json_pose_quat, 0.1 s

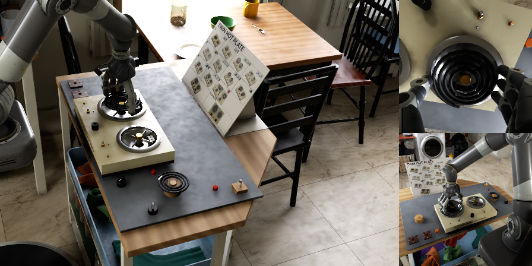R 515 144 972, 1 0 -100, -10 100 0, 128, tips 0 -77 177, 30 70 179, 0 75 179, -30 68 179. Base. Camera -41 -1405 2050, 40 70 -59, 89 -45 8
{"arm": {"position": [0.515, 0.144, 0.972], "rotation": [0.003, -0.050, 0.999, 0.001], "gripper": 0.128, "thumb": [0.000, -0.077, 0.177], "index": [0.030, 0.070, 0.179], "middle": [0.000, 0.075, 0.179], "ring": [-0.030, 0.068, 0.179]}, "base": [0.000, 0.000, 0.000]}

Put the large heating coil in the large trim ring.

{"arm": {"position": [0.515, 0.144, 0.968], "rotation": [0.006, -0.053, 0.999, 0.002], "gripper": 0.114, "thumb": [0.000, -0.051, 0.178], "index": [0.030, 0.056, 0.180], "middle": [0.000, 0.061, 0.181], "ring": [-0.030, 0.052, 0.179]}}
